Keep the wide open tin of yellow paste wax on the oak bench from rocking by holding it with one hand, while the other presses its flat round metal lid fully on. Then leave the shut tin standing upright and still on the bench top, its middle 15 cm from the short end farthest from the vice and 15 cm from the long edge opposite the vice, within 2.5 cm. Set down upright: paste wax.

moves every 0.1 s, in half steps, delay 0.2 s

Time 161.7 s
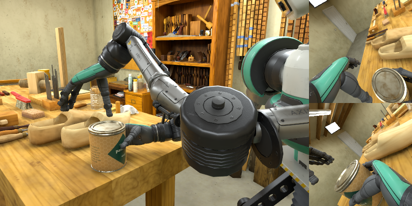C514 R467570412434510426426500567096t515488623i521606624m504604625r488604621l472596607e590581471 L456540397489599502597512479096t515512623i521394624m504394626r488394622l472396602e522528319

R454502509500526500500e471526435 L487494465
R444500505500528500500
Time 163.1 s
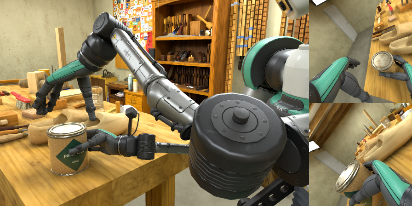C514 R440570407406510467467500594096t515489623i521606624m504604625r487604621l472597606e565585437 L450538381489599503597511479096t515512623i521394624m504394626r488393622l472395602e523528309

Rt499500500i499500500m499500500r501500500
R498498499t500499499i500501499m500501500r500501500
Rt500498499i500501499m500502500r500502500l500501499
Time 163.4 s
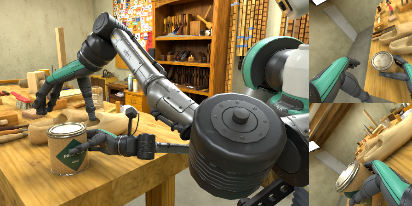C514 R440570407406510467467500594096t515489623i521606624m504605625r487605621l472597606e565585437 L450538381489599503597511479096t515512623i521394624m504394626r488393622l472395602e523528309

Ri500502499m500502500r500503500l500502499
Rt500497499i500503498m500503499r500503500l500503499
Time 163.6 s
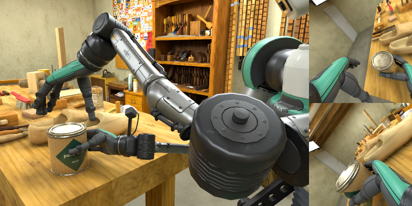C514 R440570407406510467467500594096t515488623i521607624m504606625r487605621l472597606e565585437 L450538381489599503597511479096t515512623i521394624m504394626r488393622l472395602e523528309

Rt500491496i500509495m500508496r500509496l500509495
Rt500490495i500509495m500509495r500509495l500513492
